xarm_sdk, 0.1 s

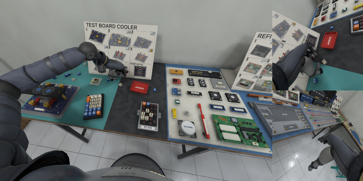R 108 -700 1007, 0 0 -100, 53 -85 0, 96, tips 15 -12 123, 21 106 124, 4 106 125, -13 107 122, -28 104 102. L 532 175 906, 0 0 -100, -62 79 0, 14, tips 17 -26 106, 17 -67 107, 6 -44 74, -10 -40 66, -21 -39 59. Base. Camera 124 12 1336, 61 10 -78, 16 -99 0
right.set_servo_cartesian([108.5, -699.9, 1006.9, -180.0, 0.0, 31.9])
right.set_gripper_position(850)
right.move_thumb(15.0, -12.0, 123.1)
right.move_index(21.1, 105.7, 124.2)
right.move_middle(4.0, 106.3, 125.3)
right.move_ring(-12.5, 106.7, 121.6)
right.move_little(-28.1, 104.4, 102.2)
left.set_servo_cartesian([531.5, 175.5, 905.6, 179.8, 0.1, -142.0])
left.set_gripper_position(125)
left.move_thumb(16.8, -26.4, 105.8)
left.move_index(17.3, -67.2, 107.2)
left.move_middle(6.5, -43.7, 73.6)
left.move_ring(-9.5, -40.2, 65.5)
left.move_little(-21.5, -39.4, 59.2)
base.move(0.0, 0.0, 0.0)

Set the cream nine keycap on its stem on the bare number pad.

right.set_servo_cartesian([108.6, -699.9, 1007.0, -180.0, 0.0, 31.9])
left.set_servo_cartesian([530.8, 174.3, 907.5, 179.8, 0.1, -159.5])
left.set_gripper_position(105)
left.move_thumb(16.8, -27.3, 105.8)
left.move_index(17.3, -65.9, 107.2)
left.move_middle(5.5, -43.7, 73.6)
left.move_ring(-10.5, -40.2, 65.5)
left.move_little(-21.5, -39.4, 59.8)
base.move(-0.1, 0.0, 0.0)
